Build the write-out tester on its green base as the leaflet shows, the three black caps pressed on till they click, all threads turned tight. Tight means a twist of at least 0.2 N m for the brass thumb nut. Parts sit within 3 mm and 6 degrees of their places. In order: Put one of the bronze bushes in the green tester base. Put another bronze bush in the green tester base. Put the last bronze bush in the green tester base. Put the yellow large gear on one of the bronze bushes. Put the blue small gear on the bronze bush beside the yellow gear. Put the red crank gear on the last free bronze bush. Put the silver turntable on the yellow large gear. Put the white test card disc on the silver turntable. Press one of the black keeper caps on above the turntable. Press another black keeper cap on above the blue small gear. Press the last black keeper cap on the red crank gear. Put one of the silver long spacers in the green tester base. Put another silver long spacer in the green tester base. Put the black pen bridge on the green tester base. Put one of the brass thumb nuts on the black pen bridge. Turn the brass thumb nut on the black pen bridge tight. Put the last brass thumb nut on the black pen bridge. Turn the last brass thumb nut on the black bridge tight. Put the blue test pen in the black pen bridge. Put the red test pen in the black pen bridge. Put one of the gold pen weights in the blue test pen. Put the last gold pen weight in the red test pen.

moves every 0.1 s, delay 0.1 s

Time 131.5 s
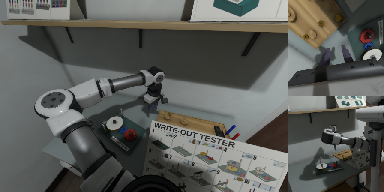C538 R520610354500600500425500434036e444552308

R544508476500511499500
R541508471500512500500
R539507467500512500500
R535506466500511500500
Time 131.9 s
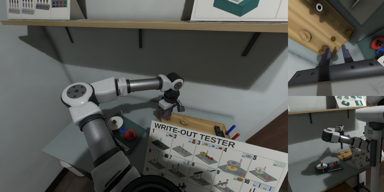C538 R539613343500600500415500448036e454552317

R531505466500509499500
R526505470499507499500
R521504475499506500500
R516503480500504500500
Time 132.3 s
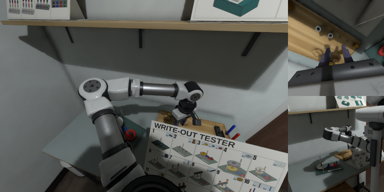C538 R552615329500600500409500459036e462551323

R511502486500503500500
R506501492
hold
hold
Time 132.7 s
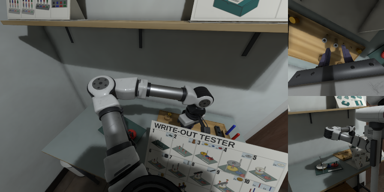C538 R556616323500600500407500463036e465551324

hold
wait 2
R500509501500500499500
R500518502
R499522502
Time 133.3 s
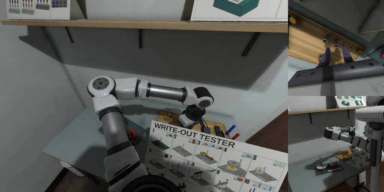C538 R556619324501600500407501463036e465553325

R500521501
R500517500
R500511500
R500506500
